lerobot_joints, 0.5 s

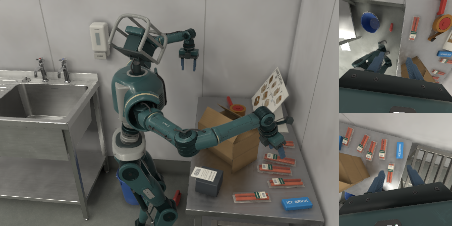R joints 100 66 -87 75 -87 77 -5, 571 -451 344, 42 11 -90, 26 -97 0, 60. L joints 129 78 -102 117 110 -109 -69, 339 349 383, 0 -1 -100, 93 -37 0, 60. Torso joints 461. Base. Camera 29 -1461 1174, 9 85 -52, 99 -12 -2
{"right_j1.pos": 100.4, "right_j2.pos": 65.9, "right_j3.pos": -87.0, "right_j4.pos": 75.5, "right_j5.pos": -86.7, "right_j6.pos": 77.4, "right_j7.pos": -4.9, "right_grip.pos": 55, "left_j1.pos": 128.8, "left_j2.pos": 77.5, "left_j3.pos": -102.0, "left_j4.pos": 117.4, "left_j5.pos": 110.4, "left_j6.pos": -108.8, "left_j7.pos": -69.2, "left_grip.pos": 55, "t1.pos": 460.5, "forward.pos": 0.0, "left.pos": 0.0, "turn_left.pos": 0.0}

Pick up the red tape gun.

{"right_j1.pos": 100.4, "right_j2.pos": 65.8, "right_j3.pos": -87.0, "right_j4.pos": 75.5, "right_j5.pos": -86.7, "right_j6.pos": 77.4, "right_j7.pos": -4.9, "right_grip.pos": 55, "left_j1.pos": 128.8, "left_j2.pos": 77.5, "left_j3.pos": -102.0, "left_j4.pos": 117.4, "left_j5.pos": 110.4, "left_j6.pos": -108.8, "left_j7.pos": -69.2, "left_grip.pos": 55, "t1.pos": 460.5, "forward.pos": 10.3, "left.pos": 5.8, "turn_left.pos": 8.2}
